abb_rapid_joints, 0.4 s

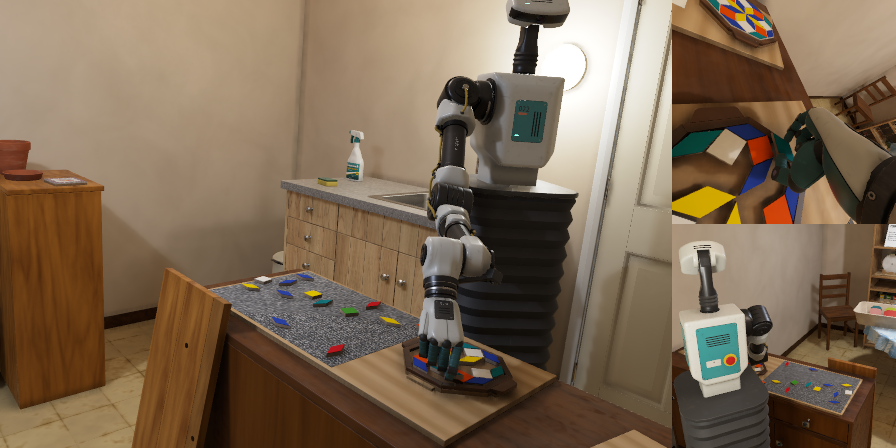R joints 34 10 51 6 -49 3, 613 -336 34, 0 0 -100, 99 -14 0, 10, tips 18 29 107, 18 63 108, 6 44 63, -10 43 55, -22 42 51. Torso joints 447. Base. Camera 1486 -641 496, -97 10 -21, 8 99 7
MoveAbsJ [33.5,9.7,51.5,6.3,-48.5,3.1], vmax, fine, tool0;
g_MoveTo 10.1;
Set_thumb [17.7,28.8,106.7];
Set_index [17.6,63.4,107.8];
Set_middle [6.5,44.5,63.0];
Set_ring [-10.4,43.4,55.5];
Set_little [-22.0,41.6,50.6];
Set_torso [447.1];
Set_base [0.0,0.0,0.0];

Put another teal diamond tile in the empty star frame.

MoveAbsJ [33.6,9.7,50.9,6.2,-47.8,3.2], vmax, fine, tool0;
g_MoveTo 0.0;
Set_thumb [18.0,32.9,104.0];
Set_index [18.7,57.1,105.0];
Set_ring [-10.7,43.7,55.3];
Set_little [-21.3,40.8,51.3];
Set_base [-0.2,0.0,0.0];
